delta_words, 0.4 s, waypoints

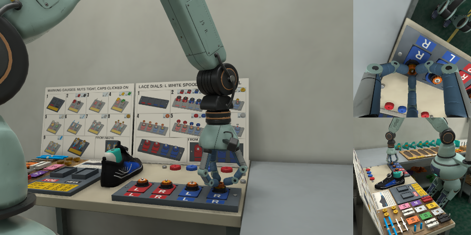R 96 230 650, 0 100 0, -94 0 34, 17, tips 0 -17 132, 14 8 132, -14 8 132. Base. Camera 265, 0 10 100, 100 4 0

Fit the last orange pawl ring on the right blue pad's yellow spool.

R down 5 away 1 tipaway 0 close 15t500505497i492497495m505495497 B500500500
